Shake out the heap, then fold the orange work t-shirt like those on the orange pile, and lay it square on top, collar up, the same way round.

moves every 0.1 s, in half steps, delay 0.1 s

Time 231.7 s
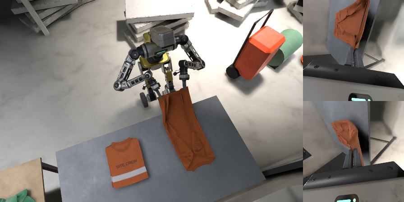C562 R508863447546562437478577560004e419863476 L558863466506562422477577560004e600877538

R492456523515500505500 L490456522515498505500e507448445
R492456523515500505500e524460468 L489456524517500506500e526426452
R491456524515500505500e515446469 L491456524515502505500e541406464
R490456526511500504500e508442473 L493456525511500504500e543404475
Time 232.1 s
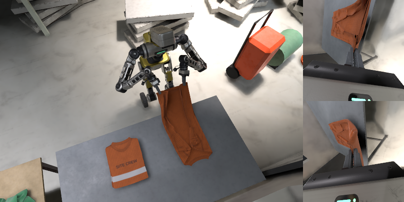C562 R505852453543572446475567569004e425853467 L555852471503572431473567569004e604860525

R490458526509500503500e504444478 L490456526509500503500e533412480
R488458528508500503500e502444482 L487458529509500503500e523418485
R488460527508500503500e501444485 L489462530508500503500e517428489
R491468524506500502500e500454489 L491468524506500502500e513444494
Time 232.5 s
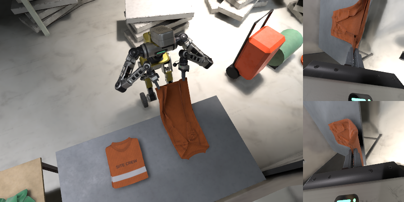C562 R503843459541576450473562573004e426840463 L553843478502576436472562573004e610842521

R494478517504500501500e500466494 L494478517e507458498
R497490509e501482498 L497488509
R499498502 L499498504502502501500
R500500500 L500500500
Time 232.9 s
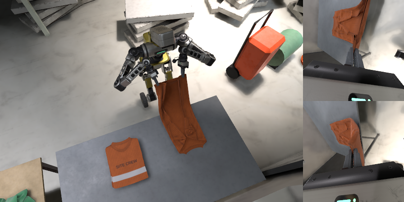C562 R502839462540578452473560575004e426836463 L552839481502578437471561574004e611836521

R500500500502500501500
R500500500
hold
hold
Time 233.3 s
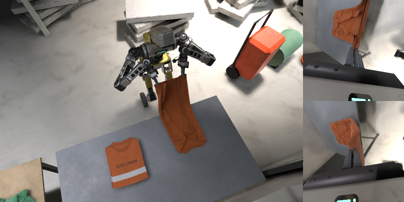C562 R502839462540578452473560575004e426836462 L552839481501578437472560575004e611836521

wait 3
B498500500
B488500500
B474500500
B464500500
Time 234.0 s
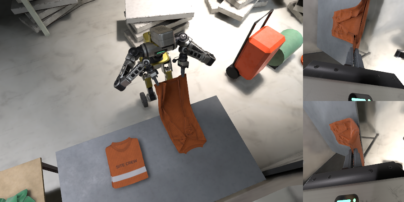C562 R501839464540579453472560575004e424836467 L551839483501578438472560575004e609837526

B465500500
B477500500
B495500500
B511500500
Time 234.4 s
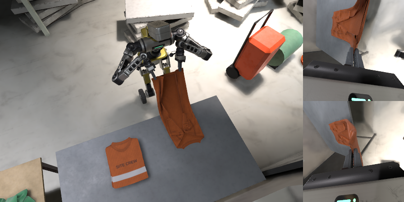C562 R496838477540578452473560575004e420836477 L547839496501578437472561574004e606836536

B524500500
B535500500
B544500500
B552500501
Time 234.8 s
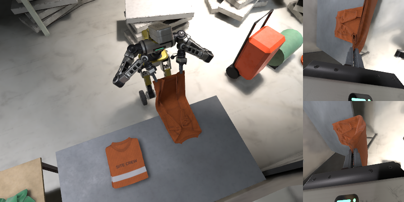C562 R500839466540578452473560575004e425836464 L551839485501578437472561574004e611836522

B558500501
B562500501
B564500500
B563500500
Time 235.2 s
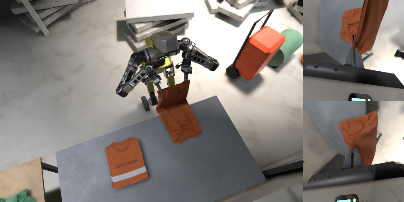C562 R510839441540578452472560575004e435836438 L560839460501578437472560574004e620836497

B560500501
B555500501
B548500500
B538500500
